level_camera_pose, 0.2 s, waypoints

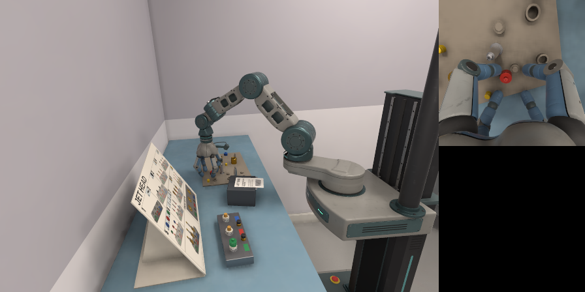R -84 541 1080, 0 100 0, -86 0 -51, 58, tips 0 -38 158, 38 0 157, 0 38 157, -38 0 157. Base. Camera 568, -2 35 94, 100 6 0
R479635520500600500414500449058t500500500i500500500m500500500r500500500 B500500500

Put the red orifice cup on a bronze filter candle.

R477635519500600500414500449057
